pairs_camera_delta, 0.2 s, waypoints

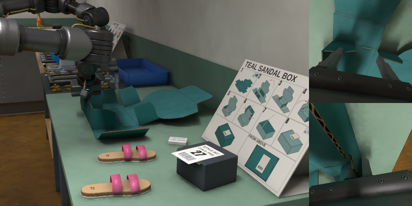R -276 14 1497, -14 76 63, -95 7 -30, 8. L -205 -62 1566, 6 95 29, 95 -15 28, 88. Base. Camera 463, 1 -96 -27

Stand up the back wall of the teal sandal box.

R: position x=-1 y=+3 z=+2 rotation rx=-0.2 ry=-0.1 rz=+0.1 grip=-8 | L: position x=+1 y=+3 z=+1 rotation rx=+0.2 ry=+0.1 rz=-0.6 grip=-1 | base forward=+0 left=+0 turn_left=+0.0
